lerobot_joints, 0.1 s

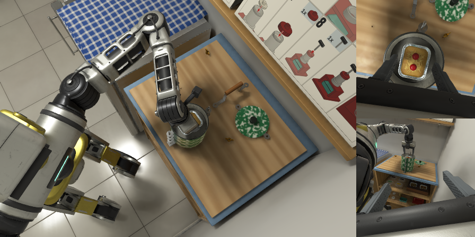R joints -28 34 83 139 -31 91 -54, 179 -270 313, 41 90 -14, 87 -33 37, 110. L joints 104 68 -92 128 -97 104 114, 374 308 180, 19 28 -94, 83 -56 0, 73. Torso joints 412. Base. Camera 451 22 1055, -12 30 -95, 93 38 0
{"right_j1.pos": -27.5, "right_j2.pos": 33.6, "right_j3.pos": 83.1, "right_j4.pos": 139.3, "right_j5.pos": -30.7, "right_j6.pos": 90.9, "right_j7.pos": -53.9, "right_grip.pos": 100, "left_j1.pos": 103.7, "left_j2.pos": 67.7, "left_j3.pos": -91.7, "left_j4.pos": 128.2, "left_j5.pos": -97.3, "left_j6.pos": 103.9, "left_j7.pos": 113.6, "left_grip.pos": 66, "t1.pos": 411.9, "forward.pos": 0.0, "left.pos": 0.0, "turn_left.pos": 0.0}

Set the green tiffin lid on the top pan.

{"right_j1.pos": -27.5, "right_j2.pos": 33.7, "right_j3.pos": 83.1, "right_j4.pos": 139.3, "right_j5.pos": -30.7, "right_j6.pos": 90.8, "right_j7.pos": -53.9, "right_grip.pos": 100, "left_j1.pos": 104.5, "left_j2.pos": 67.6, "left_j3.pos": -91.2, "left_j4.pos": 127.9, "left_j5.pos": -96.3, "left_j6.pos": 104.7, "left_j7.pos": 113.3, "left_grip.pos": 66, "t1.pos": 411.9, "forward.pos": 0.0, "left.pos": 0.0, "turn_left.pos": 0.0}
